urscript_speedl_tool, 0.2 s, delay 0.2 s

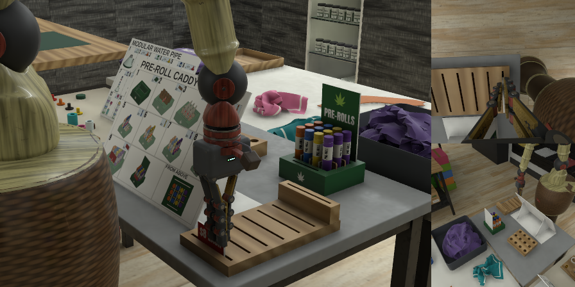R 10 534 986, -1 100 0, -79 0 -61, 3. Base. Camera 598, 0 35 94, 100 0 0

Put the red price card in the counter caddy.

speedl(in_tool([-0.002, 0.001, -0.134, 0.00, 0.00, 0.00]), a=5)
rq_move(255)
set_base([0.000, 0.000, 0.00])
